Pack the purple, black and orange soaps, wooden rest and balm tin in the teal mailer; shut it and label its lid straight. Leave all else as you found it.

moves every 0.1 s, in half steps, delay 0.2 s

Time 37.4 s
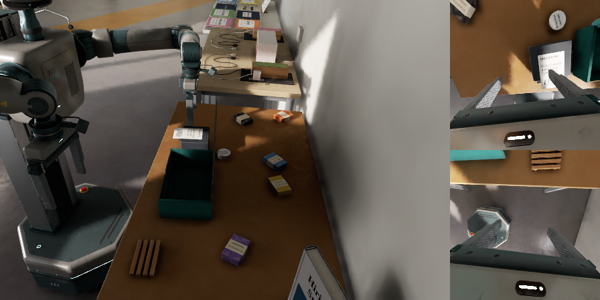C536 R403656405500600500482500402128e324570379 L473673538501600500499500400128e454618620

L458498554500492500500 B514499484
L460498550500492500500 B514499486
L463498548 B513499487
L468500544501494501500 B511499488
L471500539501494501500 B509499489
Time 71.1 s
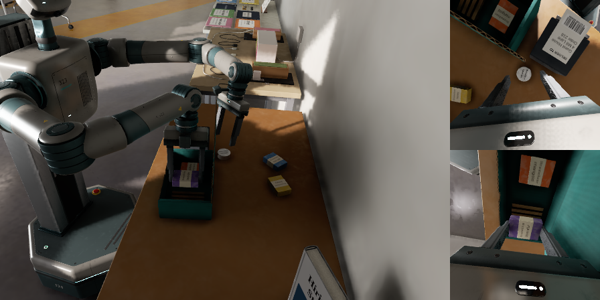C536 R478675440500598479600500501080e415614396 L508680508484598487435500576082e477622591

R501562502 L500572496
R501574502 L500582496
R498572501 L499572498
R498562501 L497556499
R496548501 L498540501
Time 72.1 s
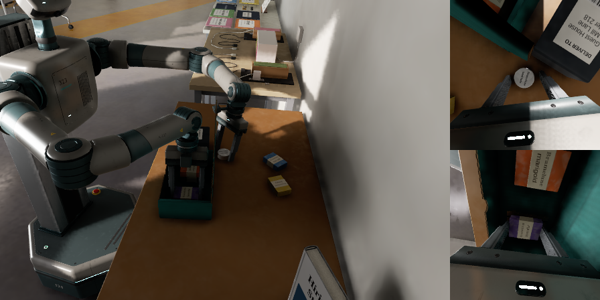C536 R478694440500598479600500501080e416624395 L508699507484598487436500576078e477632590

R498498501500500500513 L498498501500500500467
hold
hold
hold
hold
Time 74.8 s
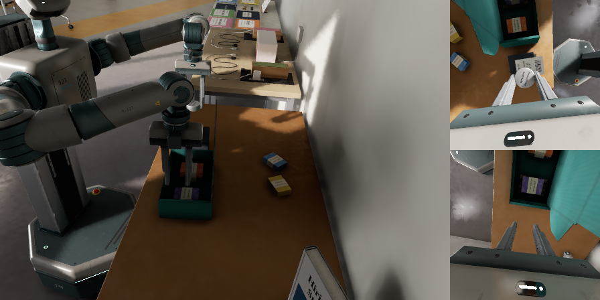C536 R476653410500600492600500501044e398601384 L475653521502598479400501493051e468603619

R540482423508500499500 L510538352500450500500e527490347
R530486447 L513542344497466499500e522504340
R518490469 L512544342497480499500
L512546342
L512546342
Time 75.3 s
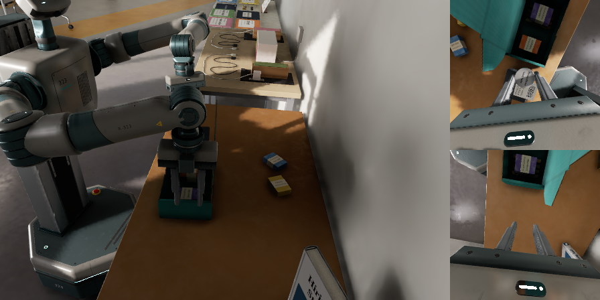C536 R485650391500600500600500501044e402601387 L475658497509598483412500453051e472598593

L512546342
L513544344e482536341
L513542348e473536347
L511538362e468536360
L511532382e466534378
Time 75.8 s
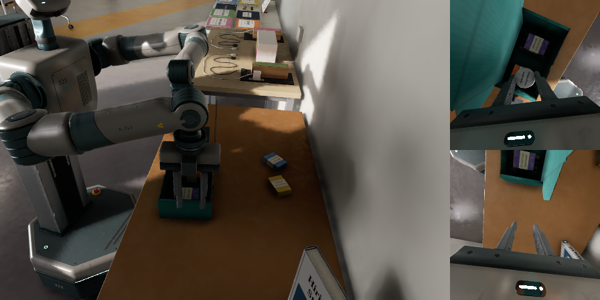C536 R487649389500600500600500501044e403601388 L477668465509598483414500449051e472603562

L508526408e469528407
L506516435
L503510464
L502504484
hold
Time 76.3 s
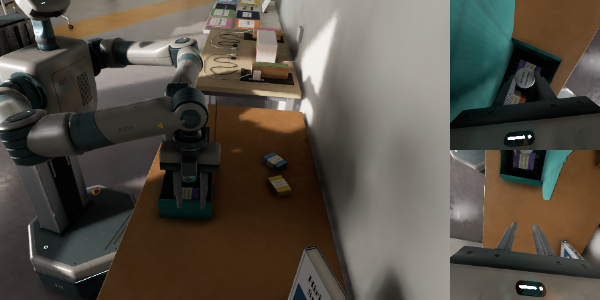C536 R487649389500600500600500501044e403601388 L479674442510598483414500449051e466608539

hold
hold
hold
L499516503
L499536503
L500554504
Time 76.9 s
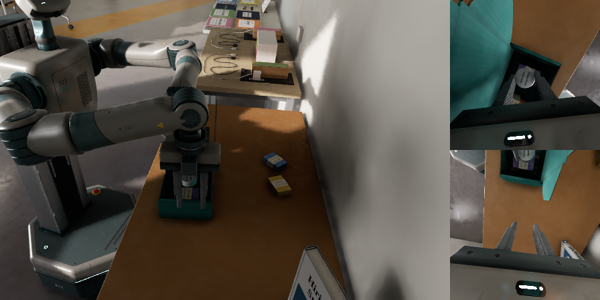C536 R487649389500600500600500501044e403601388 L480675440510598482414500449051e465609537

L500556504
L499548503
L499538503
L499522503
L499512503500500500513
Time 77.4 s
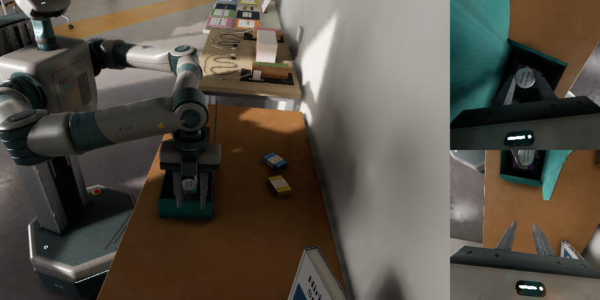C536 R487649389500600500600500501044e403601388 L480684440510598482414500449051e466614537

hold
hold
hold
hold
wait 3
L498496505
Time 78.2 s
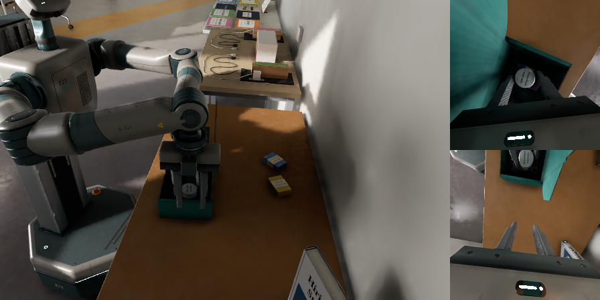C536 R487649389500600500600500501044e403601388 L480688440510598482414500449064e466616537

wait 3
L499498503
hold
hold
R503500507500502500496 L499472503
R510500513 L497446508
R514502518 L495418536499506498500e507452534
R516500517 L490410573499512498500e520446572
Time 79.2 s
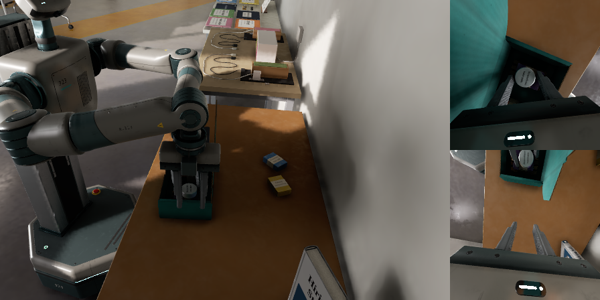C536 R487649389500600500600500501041e403601388 L480687440510598482414500449064e467616538

R516502517 L485420614497518499500e533450616
R516500519 L478440644498522501475e538464644
R517502521 L477456662498526501500e536476665
R519504520 L476464671498528501500
R520504522 L477466673501528502500
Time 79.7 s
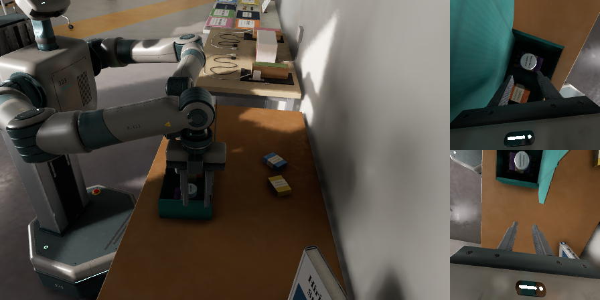C536 R490650392500600500600500500040e407601391 L478672454510598480410500456064e471606553

R520504522 L481466673501528502500
R520504524 L498464671501530502500e498502667
R520504522 L519460665500532500500e488504664
R519502520 L554456651500534500500e483506640
R515502516 L582454629498534501500
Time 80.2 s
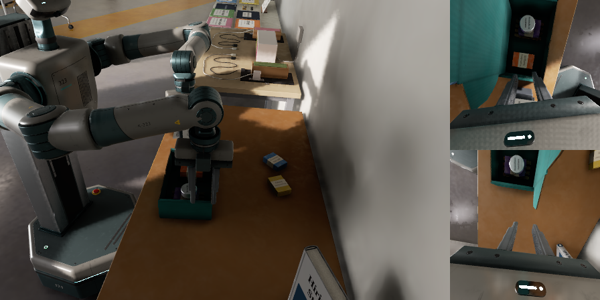C536 R494651395500600500600500500040e411602394 L475665487506597478404500474039e474604587

R511502511 L601458597498530501500
R508502510 L603464569500526500500
R507502508 L586472543500518500500
R506500509 L564480526500512500500
R503500507500502500500 L538488515
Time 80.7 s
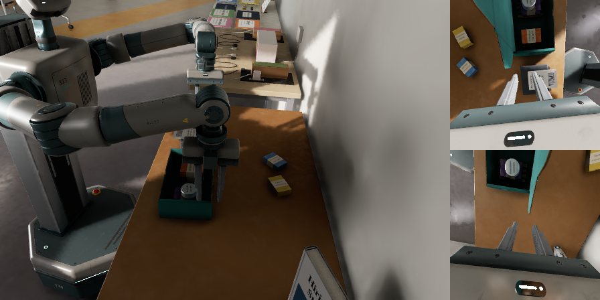C536 R498652398500600500600500500040e414602398 L490657511501597475400500495039e471606610

L518494508501504497500
hold
L500498500
L497498499500500500500
hold
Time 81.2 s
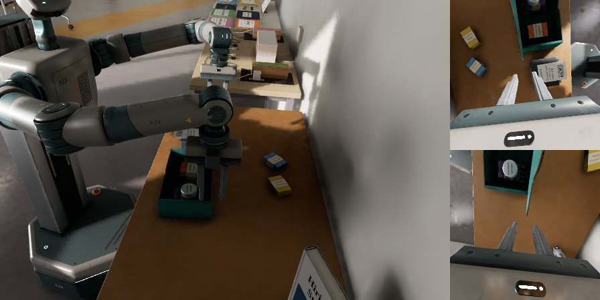C536 R499652400500600500600500499040e415602399 L499655515500597476400500501039e471606610

L498498501
hold
R497500510500500500490 L498500490500500500490
R498506527 L498506473
R497510542 L497512456
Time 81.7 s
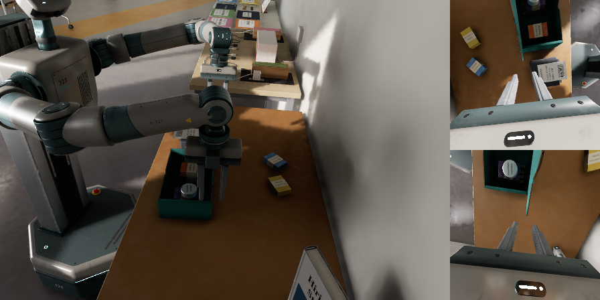C536 R499652400500600500600500499040e415602399 L499655514499597476400500501039e471606610

R497512546 L498514451e511502452
R498510544 L498512453
R497508540 L497506460
R498506533e508502510 L498504468
Re506500509
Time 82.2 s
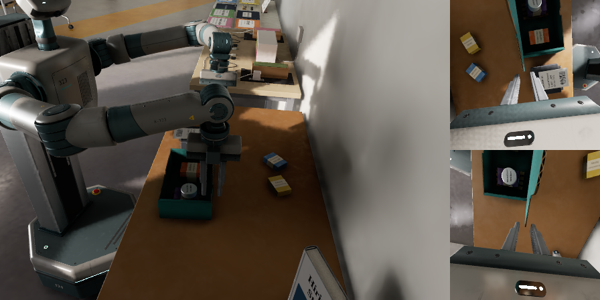C536 R499655407500600500600500499030e415603399 L499657506499597476400499501029e473607603

R498500512500500500470 L499500492499500498470
hold
hold
R496498501
hold
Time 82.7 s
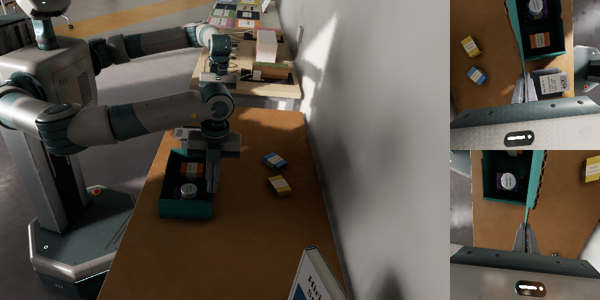C536 R499655410500600500600500499002e416603399 L499658503500597476400500501002e474607600

hold
R496498501500504500500 L494498500500496500500
R492498501500510500500 L492498501500490500500
R486498501502522499500 L485498500500476500500
R477498503502538499500 L476498499500462500500
R470498506500556500500 L468498496500444500500
R463498510500570500500 L460498490500430500500e494472496
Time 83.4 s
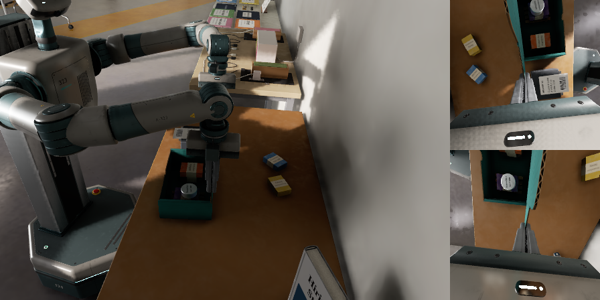C536 R498655410500600500600500495002e415603398 L498658503501597476400500496002e473606600

R457498517500584500500e476494477 L455498484501416502500e493464483
R456498524500592500500e474490478 L452498478501406502500e494456464
R456498530501600502500e478488483 L453498469501400502500e495454444
R459498538501602502500e482490488 L457498461501396502500e495456424
R465498542503604501500e488490492 L463498457501396502500e493456408
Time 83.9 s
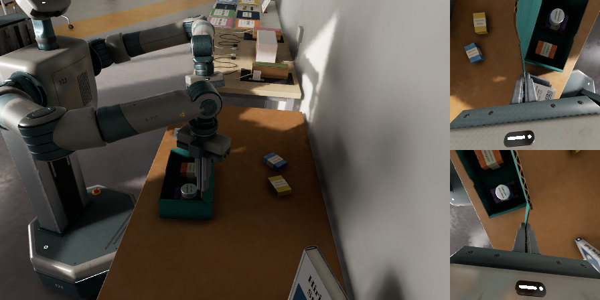C536 R492655412501600500587499450002e409602393 L491658501512597479413500451002e472601600

R471498546502600499500 L469498454500398500500e491458402
R476498546501594497500 L475498454499404498500e490462399
R479500545502586495500 L478500457500412494500e487468404
R481504538504576488500 L479504463498424490500e485470413
R478508532503562481500 L479508470497438482500e485476424
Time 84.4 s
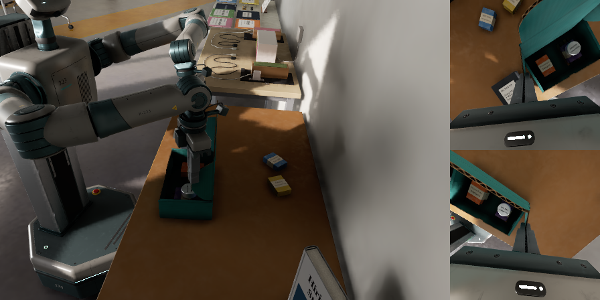C536 R485656420500600500536500407002e406600390 L484658493523597491465500406002e471591584

R475512523505546474500 L477514479497456475500e484478438
R471518514504528468500 L474518489498474468500
R469522508502514462500 L473522496498486464500
R467526503501506461500 L470526501499494460500
R468530502503502458500 L471528503501496459500
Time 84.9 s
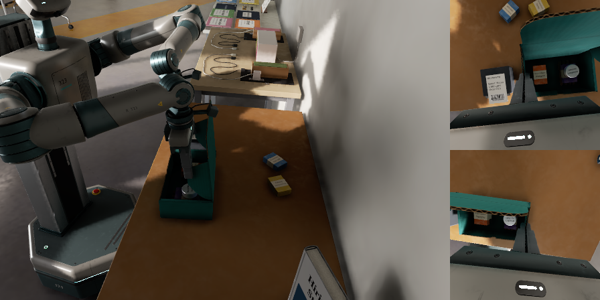C536 R481658425513599500496500400002e398599384 L480660486537593500504499400002e467586570

R468532500503500458500 L474530504501498459500
R471534499501498459500 L476532505503500458500
R473532498499496460500 L479530506503504460500
R478532498498494462500 L481528507504504462500
R482528499497494467500 L484526509504504466500
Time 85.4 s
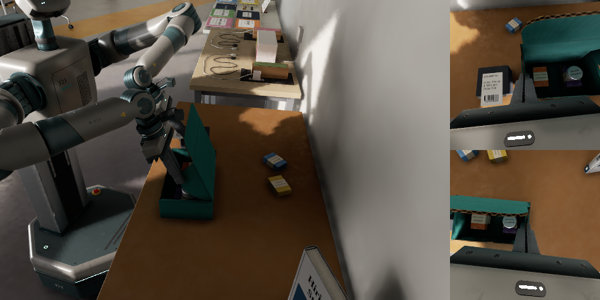C536 R475664425540592500495502400002e382606373 L475666486561579501505497400002e464583559

R485524500498494473500 L488522507504504473500
R489518500499496481500 L491516506503502480500
R492510501499498487500
L497504503
hold
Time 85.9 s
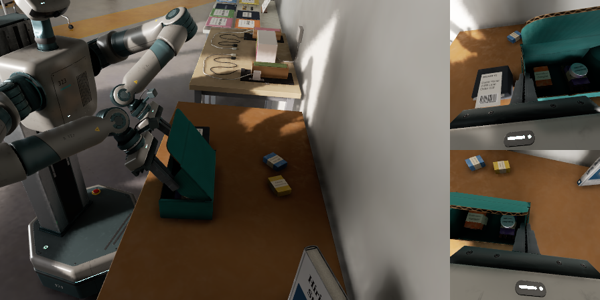C536 R472669425560580500499501400002e370615367 L472671487577564500501499400002e461585547

hold
hold
hold
R498500501500500500528
hold
R499498503
